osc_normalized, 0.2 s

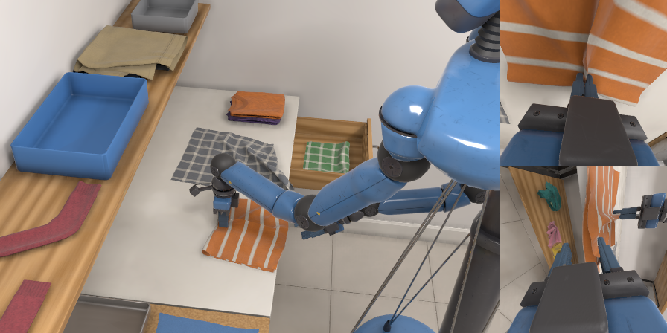R 420 55 765, 68 57 -46, 35 29 89, 52. L 613 204 781, 0 0 -100, -53 85 0, 5. Base. Camera -314 1234 2083, 49 -62 -62, -77 -64 2

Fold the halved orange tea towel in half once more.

[0.005, 0.005, -0.005, 0.007, -0.007, 0.006, -0.10, 0.000, 0.004, 0.003, 0.000, 0.000, 0.000, 0.85, 0.000, 0.000, 0.000]
